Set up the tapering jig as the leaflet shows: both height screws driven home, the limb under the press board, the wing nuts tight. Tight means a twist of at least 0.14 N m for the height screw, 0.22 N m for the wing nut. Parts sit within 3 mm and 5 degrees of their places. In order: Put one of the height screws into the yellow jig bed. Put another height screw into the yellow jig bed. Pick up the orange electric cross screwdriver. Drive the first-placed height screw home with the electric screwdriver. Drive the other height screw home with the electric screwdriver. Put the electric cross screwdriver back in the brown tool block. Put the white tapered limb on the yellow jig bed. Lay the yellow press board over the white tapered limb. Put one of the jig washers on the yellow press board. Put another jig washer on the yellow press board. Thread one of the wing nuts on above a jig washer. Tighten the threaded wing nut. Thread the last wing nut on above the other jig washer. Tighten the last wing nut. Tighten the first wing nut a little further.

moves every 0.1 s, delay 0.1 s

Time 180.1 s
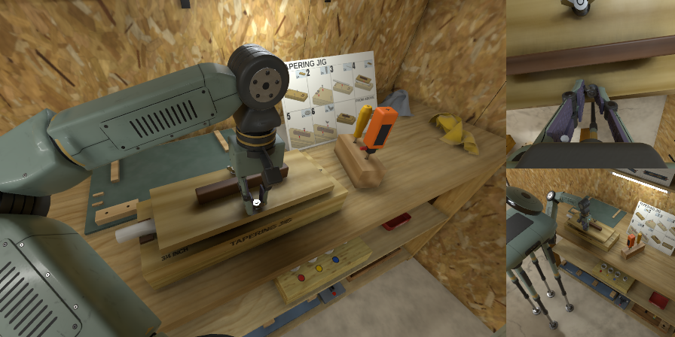C541 R503589323500600500594500535021e423552290

hold
hold
R500500500500501500520
hold
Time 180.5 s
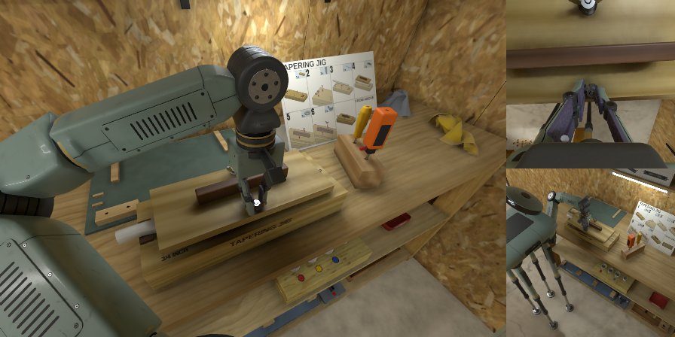C541 R503589323500600500592500539020e423553290

hold
hold
hold
hold
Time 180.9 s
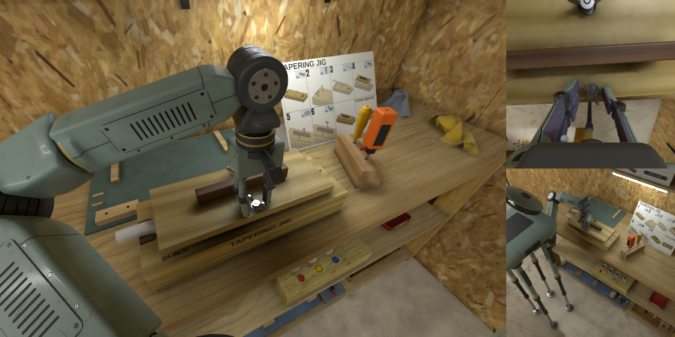C541 R503589323500600500593500538040e423553290

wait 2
R501489500
R500479501500496500500
R499476502500479501500
R498479503500460501496
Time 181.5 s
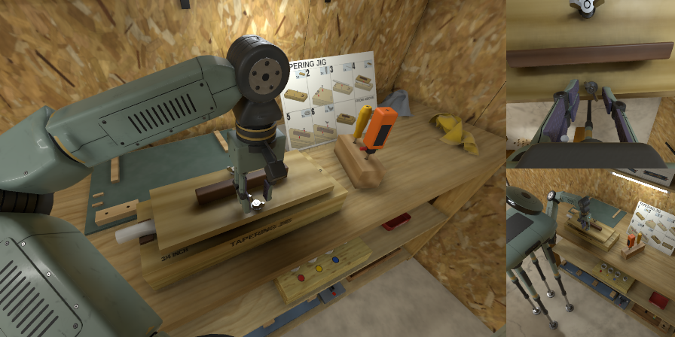C541 R503583324500600500590500543040e424548289

R498483506500451500500
R497487508500449500500e504478485
R496490509500450500500e503492496
R496492510501450500500e502497500
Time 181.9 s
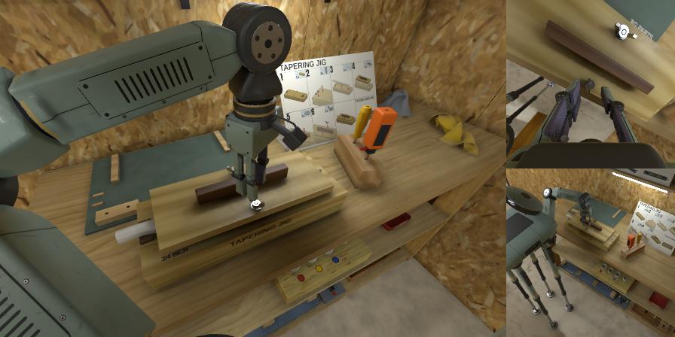C541 R502577326500600500549500587036e426539283

R496494510501449500500e502498501
R495495509500450500500e501500503
R495496510500449500500e501502504
R495498510500450500500e502497500
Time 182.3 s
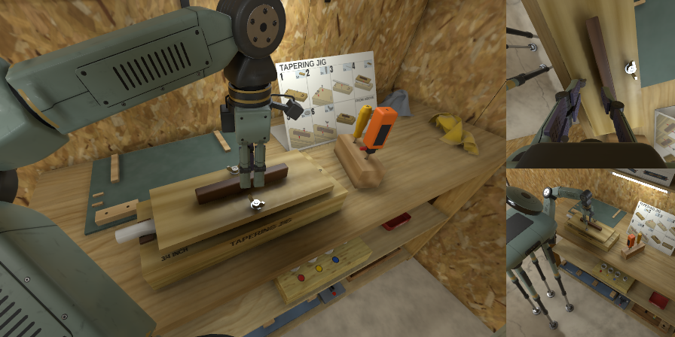C541 R500574330500600500469500595036e427538284

R496499511501449500500e502498501
R496498510501449500500e501501503
R496499510500449500500e502499501
R495500510500450500500e502499502
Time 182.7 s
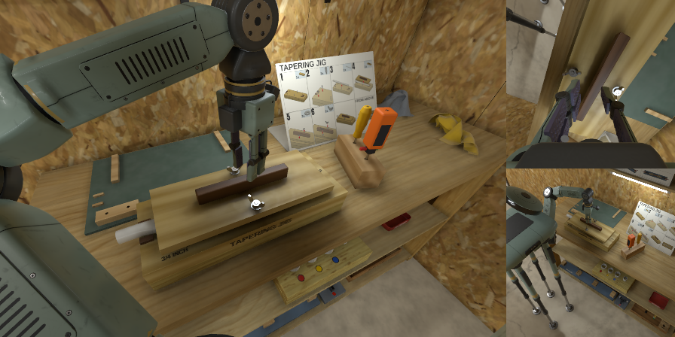C541 R498573334500600500417500557036e427538285

R495500510500449501500e501502504
R495501510500449500500e502500503
R495502510501450500500e501501502
R495501510501449500500e501499501
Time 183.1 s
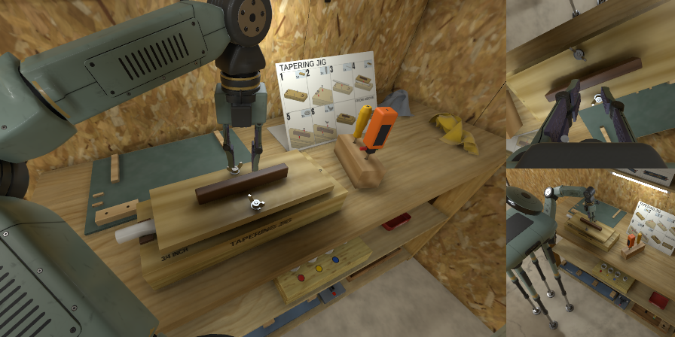C541 R496573338500600499401500486036e428538285

R496502511500449500500e502500503
R496503511500449500500e502501504
R495504511500449500500e501500502
R494505512501449500500e500504504
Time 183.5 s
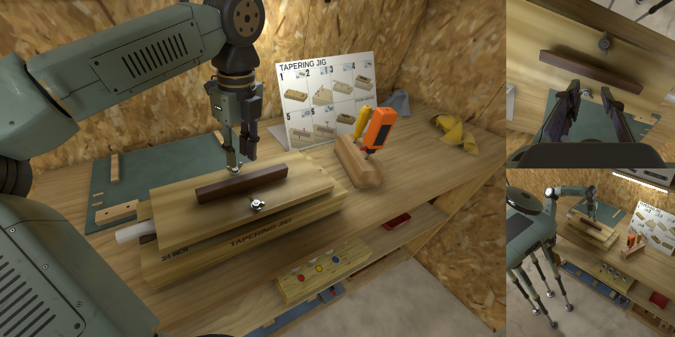C541 R494574343500600500444500417036e429538287

R494507513501449501500e501500502
R494509513500451500500e502500502
R495512511500461500500e500504503
R496513509501472500500e498506503
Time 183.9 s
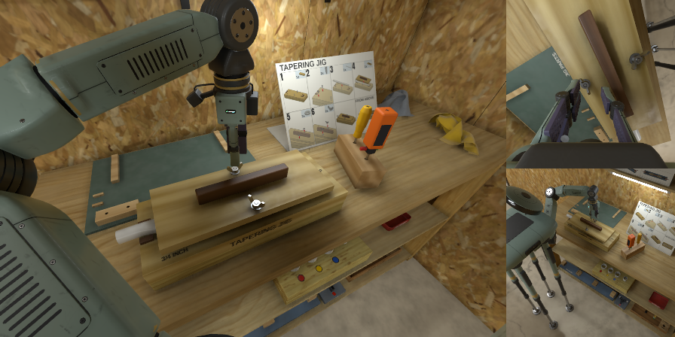C541 R492577348499600500505500400036e429538287

R497509506501485500500
R499503502500495500500
hold
hold
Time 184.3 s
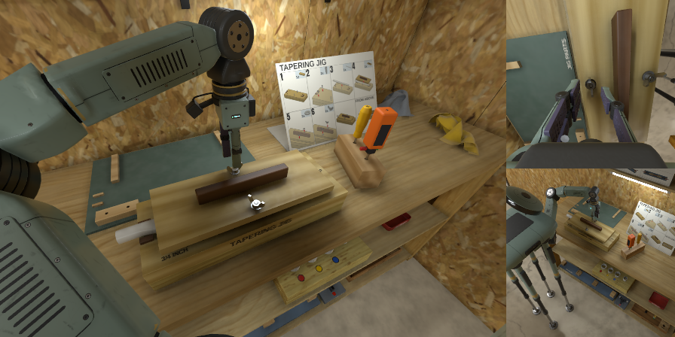C541 R491581351500600500531500405036e429540288

hold
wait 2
R500508500
R500516499500501500500
R500519499
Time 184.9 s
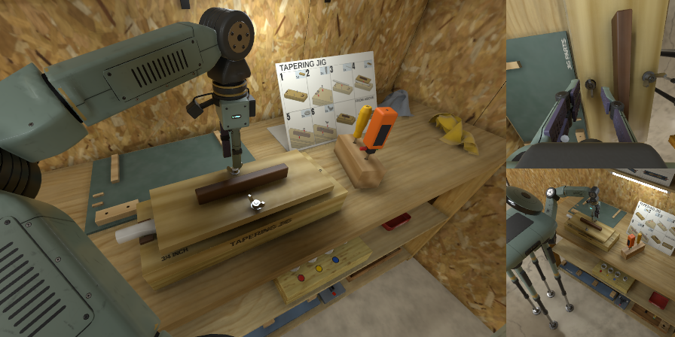C541 R491582351500600500530500405036e428540288

R500516499
R500509500
hold
R500500500
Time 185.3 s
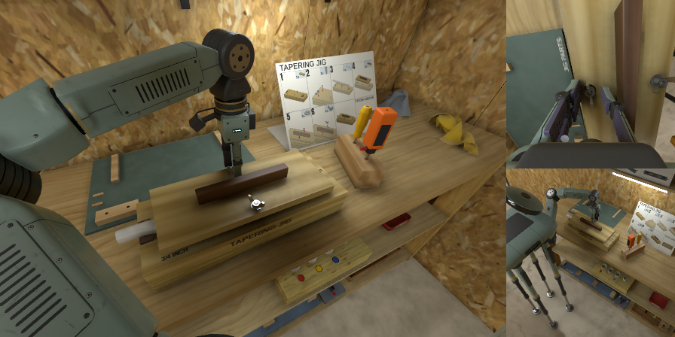C541 R491588351499600500530500404036e427542288

R500500500500500500464
hold
hold
hold
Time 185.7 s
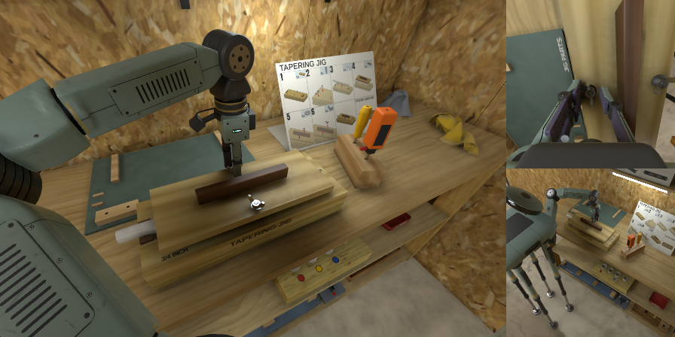C541 R491589351500600500530500404024e427542289

hold
hold
hold
hold
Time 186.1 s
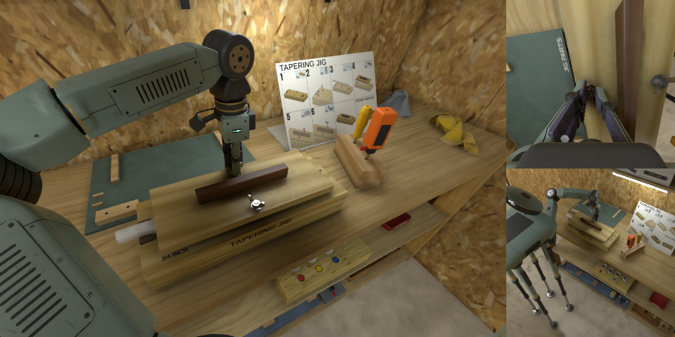C541 R491589351500600500530500404015e427542289

hold
hold
R499500500500522500500
R499500500500544500500
R500500500500553500500e495524511
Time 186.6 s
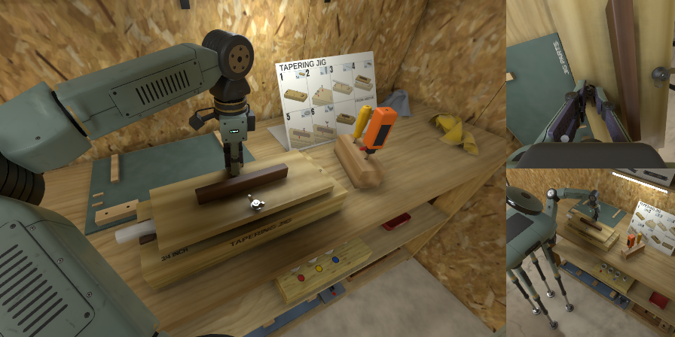C541 R491589351500600500510500401015e427544289

R500500500501555500500
R500500500501554499500e498513505
R500500500500555500500e499506502
R500500500500554500500e499505502
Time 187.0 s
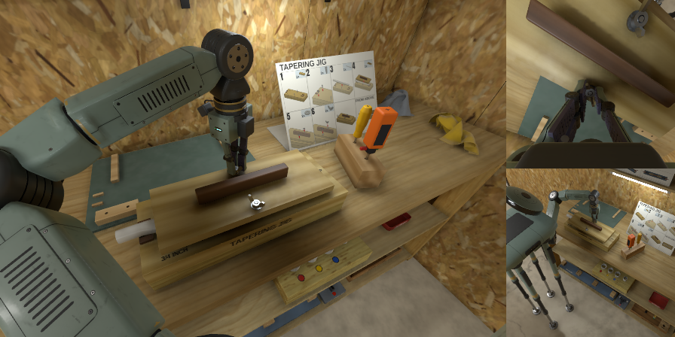C541 R491588351500600500437500422015e425551293

R500500500500555499500e499502500
R500500500500555499500e499502500
R500500500500555499500e499500499
R500500500500556499500e499502500
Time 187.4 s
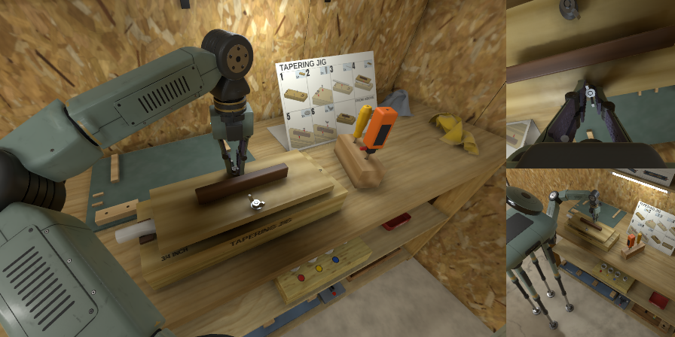C541 R490589351500600500401500489015e425552293

R500500500500552499500e499499498
R500500500500537499500
R500500500500521499500
R500500500500512500500
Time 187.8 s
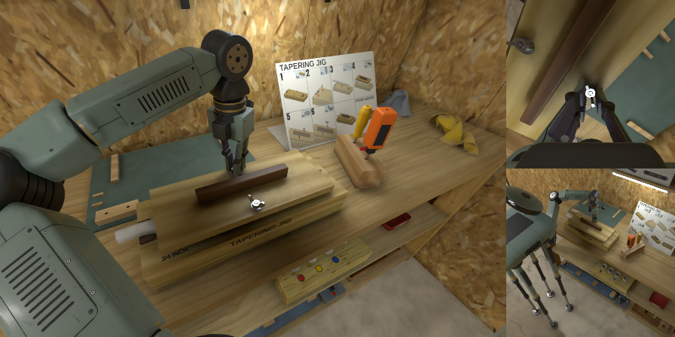C541 R490589351500600500413500550015e425552293

R500500500500511500500
R500500500500511499500
R500500500500512499500
R500500500500518499500e500494496
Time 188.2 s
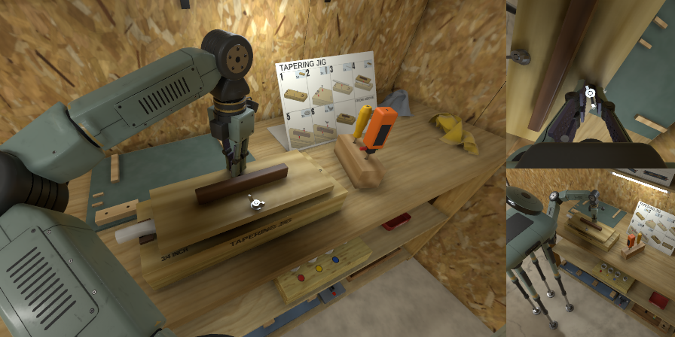C541 R490589351500600500422500562015e425554294

R500500500500525499500e500492495
R500500500500528500500
R500500500500529500500
R500500500500530499500e500500500
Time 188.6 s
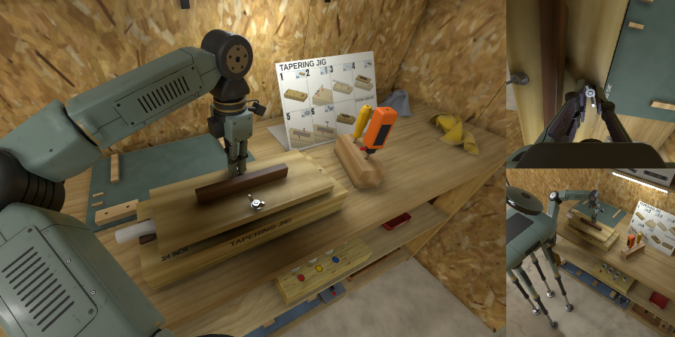C541 R490589351500600500445500584015e425552293

R500500500500529499500e500496498
R500500500500529500500
R500500500500528500500
R500500500499522500500e500504502
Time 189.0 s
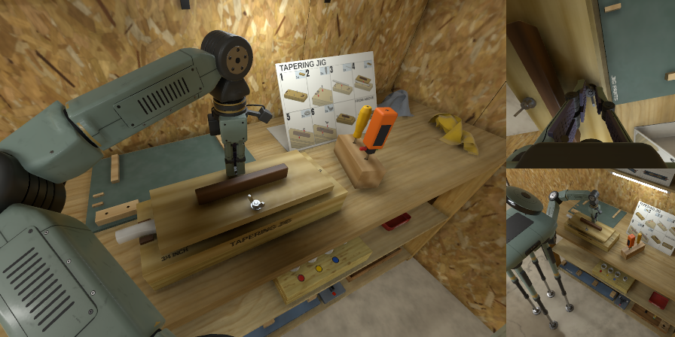C541 R491589351500600501483499599015e425553293

R500500501499515500500e501497499
R500500501499512500500e501494498
R500500501500511500500e500496498
R500500501500511500500
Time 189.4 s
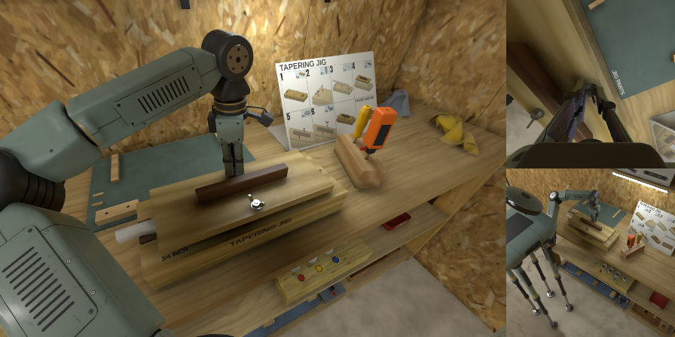C541 R491589351500600500503500600017e425552293

R500500501499511500500
R500500502499511499500
R500500502500512499500
R500500502500512500500
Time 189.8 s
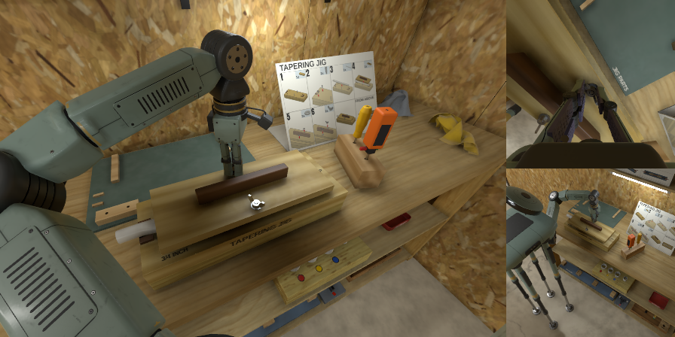C541 R491589350501600500517500599020e425553294

R500500501500496500500
hold
hold
hold
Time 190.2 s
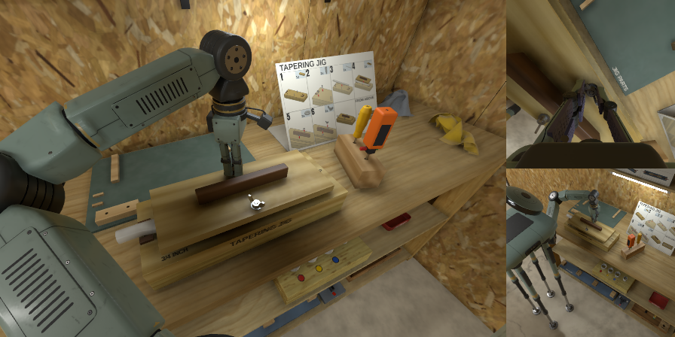C541 R491589350501600500514500599019e425553293

hold
R500500500499501501526
hold
hold
R500500500500500500500
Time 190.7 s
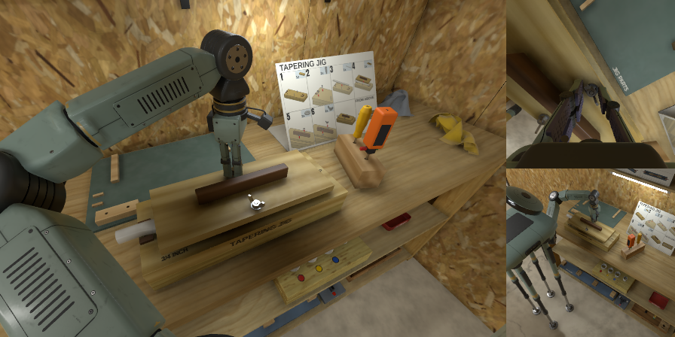C541 R490589350500600500515500599030e425553293

hold
hold
R500493500500500500515
R500480500
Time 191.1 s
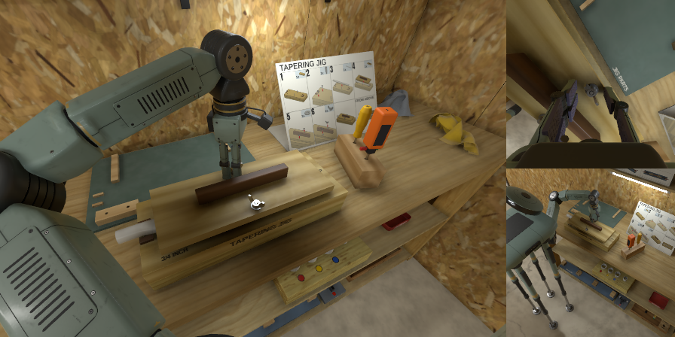C541 R490588350500600500515500599046e425553293

R501469500
R501464500
R500462500
R500462501
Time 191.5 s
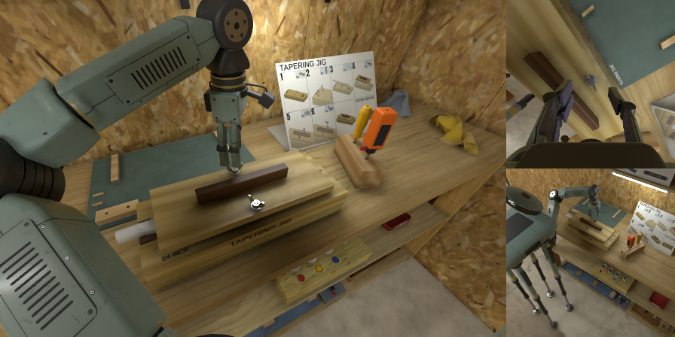C541 R491575350500600500515500599061e428547293

R501466500
R501474500
R500483500
hold
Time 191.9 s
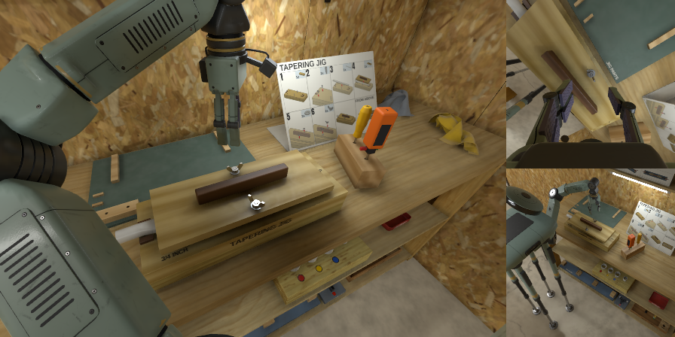C541 R491561350500600500515500599061e433540294

hold
hold
hold
hold
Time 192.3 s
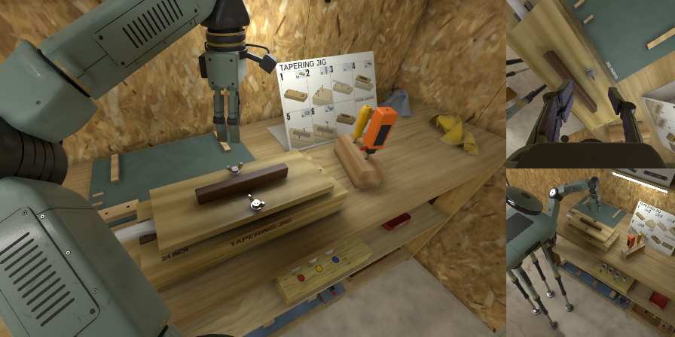C541 R491561350500600500515500599061e433540294

hold
hold
hold
hold
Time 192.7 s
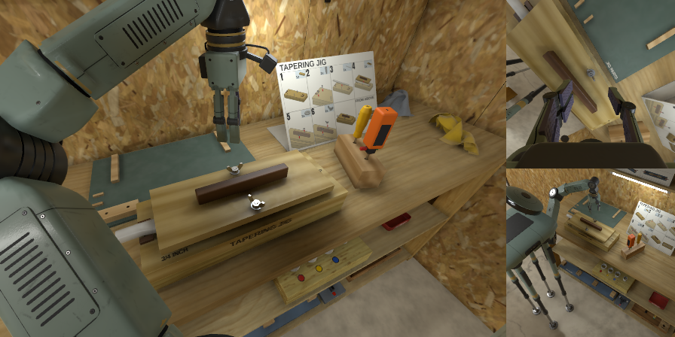C541 R491561350500600500515500599061e433540294

done
